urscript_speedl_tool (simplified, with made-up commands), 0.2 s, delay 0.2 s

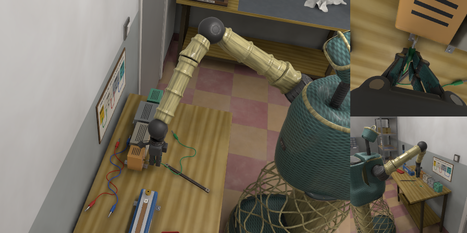R 31 1458 1104, 0 100 1, 18 -1 98, 13. Camera 1518, 6 72 69, 100 -8 0

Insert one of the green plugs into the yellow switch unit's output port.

speedl(in_tool([0.051, 0.003, 0.001, 0.00, 0.00, 0.00]), a=5)
rq_move(255)
